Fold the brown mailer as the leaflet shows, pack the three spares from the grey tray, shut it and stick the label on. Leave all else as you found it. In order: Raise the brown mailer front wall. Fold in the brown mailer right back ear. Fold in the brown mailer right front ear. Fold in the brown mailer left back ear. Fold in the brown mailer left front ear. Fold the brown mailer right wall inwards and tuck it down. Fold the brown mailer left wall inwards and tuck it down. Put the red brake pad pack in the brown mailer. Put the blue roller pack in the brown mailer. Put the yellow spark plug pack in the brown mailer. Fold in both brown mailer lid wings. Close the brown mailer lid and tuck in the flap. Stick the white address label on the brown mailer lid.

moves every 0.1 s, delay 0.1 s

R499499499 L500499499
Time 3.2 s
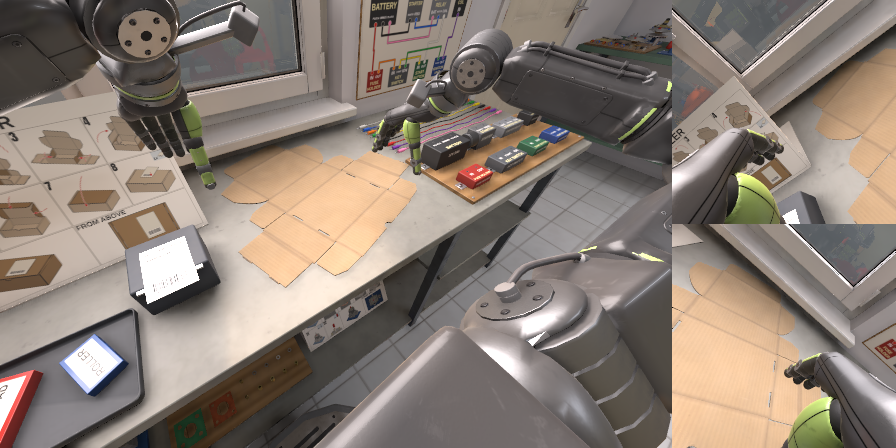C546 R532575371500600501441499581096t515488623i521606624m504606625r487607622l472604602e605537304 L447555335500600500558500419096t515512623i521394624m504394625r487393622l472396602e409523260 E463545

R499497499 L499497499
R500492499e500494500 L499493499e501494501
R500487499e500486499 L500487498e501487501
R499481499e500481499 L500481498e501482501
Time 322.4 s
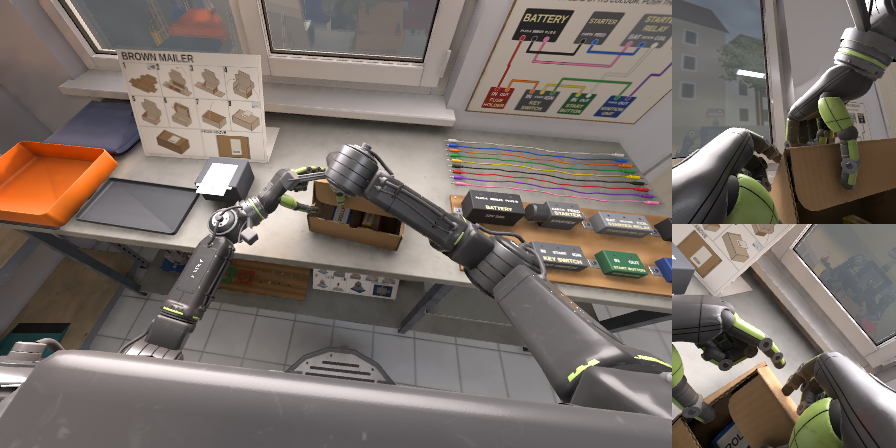C556 R502616353505599515490485598039t516508624i515580625m506544571r490541563l479539557e567599291 L489620353587543525480577439056t515502625i515406625m506457570r490459562l478460556e420625258 E506556

Rm500500501 Lr500500502
Rt499503500 Lr500500502
Rr500500501 Lr500500502l501500501
L499498499r500500502
Rl500500501 L495496498l501500501
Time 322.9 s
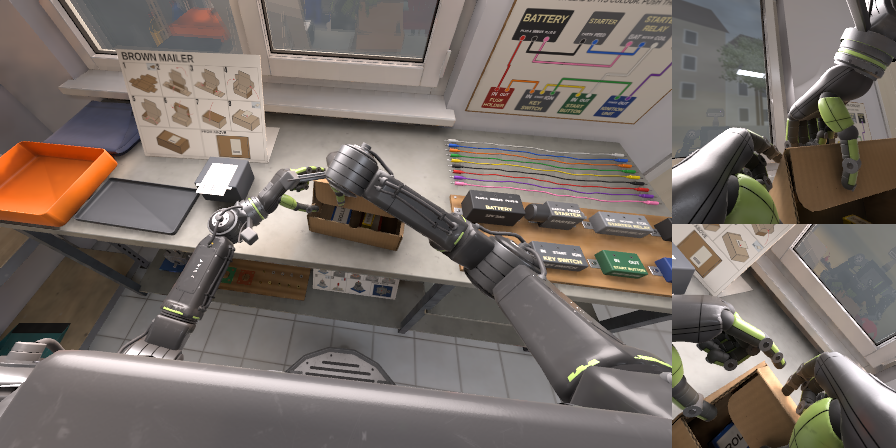C556 R502616353505599515490485598040t516508624i515580625m506544572r490540564l479539558e567599291 L489620353587543525479577439054t515500624i515406625m506456574r490460564l478460558e420625258 E506556

L490493496r500500501
L486491494l500501501
R501502500502500499500 L483489493
R500503499506500498500 L480487493
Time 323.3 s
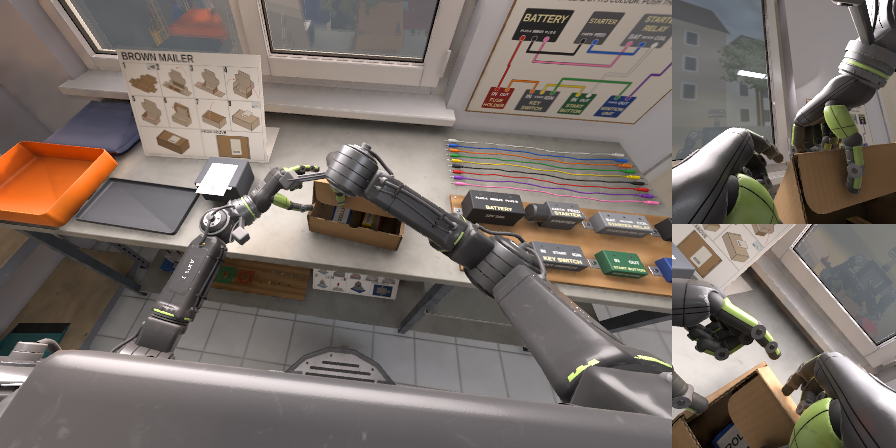C556 R502616353505599515490485598040t516508624i515580625m506544572r490540565l478539559e567599291 L485618352587543525480577439054t515500624i515406625m506456574r490460566l479461559e416624256 E506556

R500505498508501498500 L482488493
R500507497508501498500 L486491495
R500509496508500497500 L492494497
R501509496509500497500e505505495 L497497498
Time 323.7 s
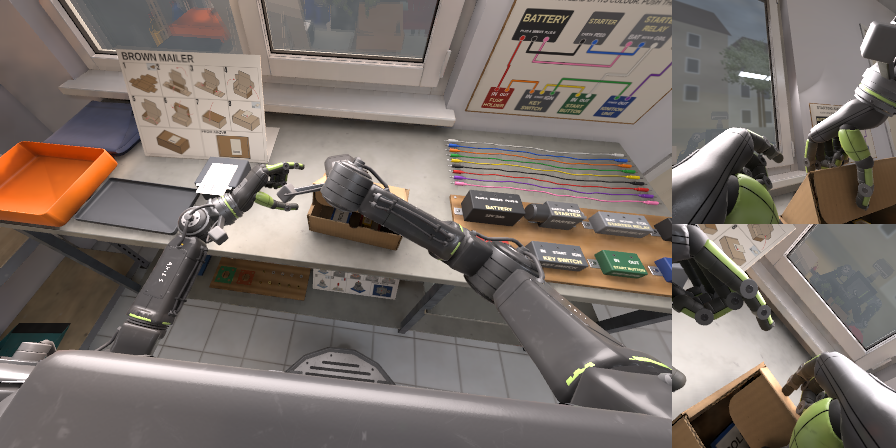C556 R502618352508597525490476597040t516507624i515580625m506544572r490540565l478539559e568601290 L477613350587543525479577439054t515500624i515406625m506456574r490460566l479461560e410622254 E506556

R501509495509500497500
R500509495510500497500
R500509495510500497500
R500508495509500498500t500504500i501498500
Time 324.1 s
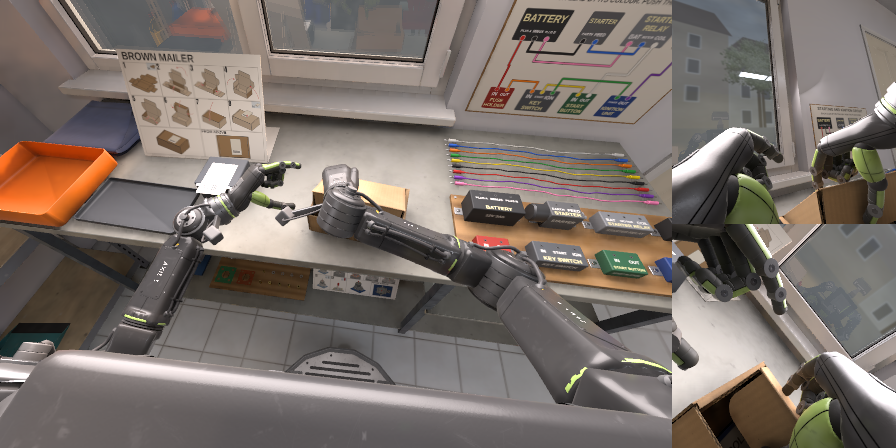C556 R501621351512592537489464593040t516507624i515581625m506544572r490540565l478539559e569604287 L476613349587543525480577439054t515500624i515406625m506456574r490460566l479461560e409621254 E506556

R501506496507500498500i501497500r500500499l500500499
R501502499t500505500i501495500m500500499
R501500500m500500498r500501498l501500498
Rr500501498
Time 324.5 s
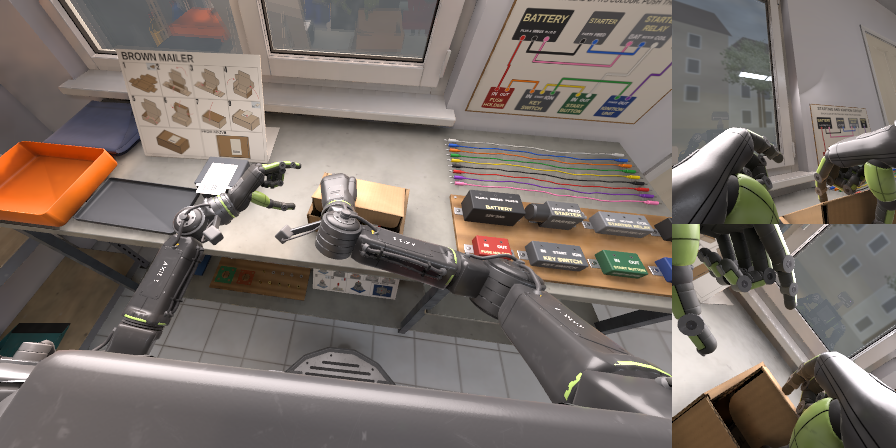C556 R501623350515588546487456589040t516508624i515581625m506544572r490540564l478539558e570606285 L476613349587543525480577439054t515500624i515406625m506456574r490460566l479461560e409621254 E506556

Ri500496500 Lt500499500i500501500
R501499499497499501500t500502500i500498500 Lt500488500i500512500
R500498498492500503500t500499500i500501500m500500501r500499501l499500501
R500497498489500503500 Lt500489500i500511500
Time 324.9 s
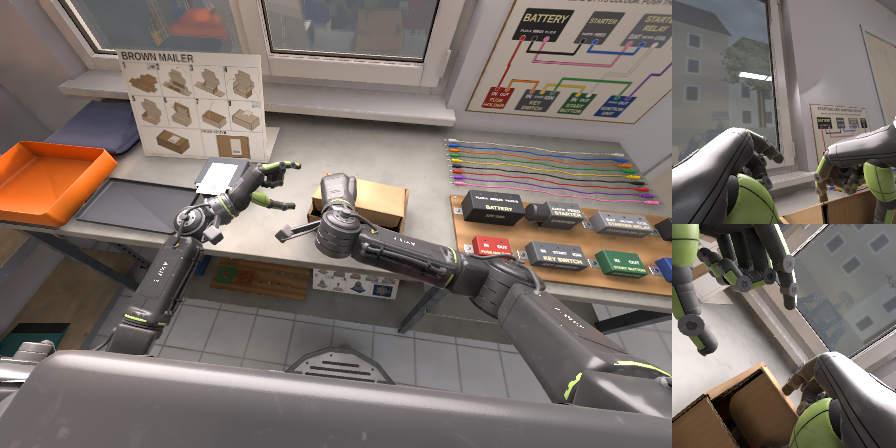C556 R501623349514589544487457589040t516508624i514582626m506544570r490541563l479539557e570606285 L476613349587543525480577439050t515498625i515409626m506456574r490460566l479461560e409621254 E506556

R499497498488500503500i501500500 Lt500490500i500511500
R500499498487500504500t499501500i501499500 Lt500490500i500512500
R500501497486500504500t499499500i501500500e498495505 Lt500491500i500511500
R500503496486500504500t499499500i502500500 Lt500492500i500506500
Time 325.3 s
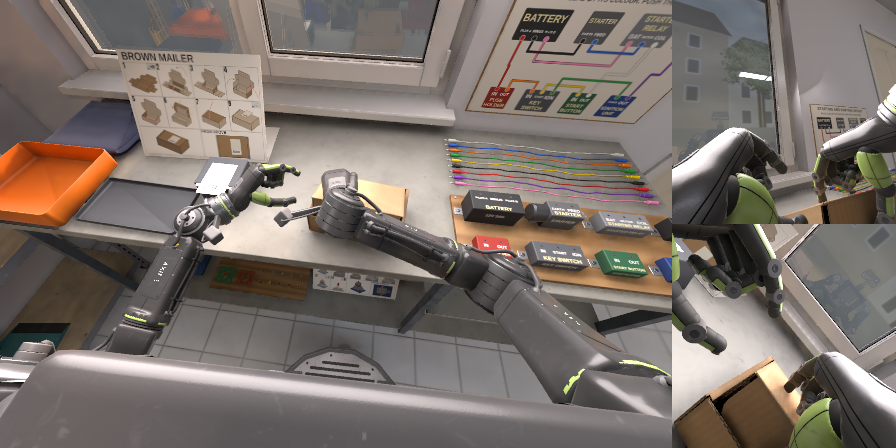C556 R500623348509596528490473596046t517504624i514586625m506544571r490540564l478539558e568604286 L476613349587543525480577439028t515483625i515425626m506456574r490460566l479461560e409621254 E506556

R500505494487499504500 Lt500499499i500504499
R500508494490499503500t500501500i502498501 Lt500494498i501509498m500500498r500500498l500499498
R499510495494500501500 Lt500499500i500503500m499500500r500501500l501500500
R499510497497500500500i502496501 Lt500494499i500505499m500500499r500500499l501500499
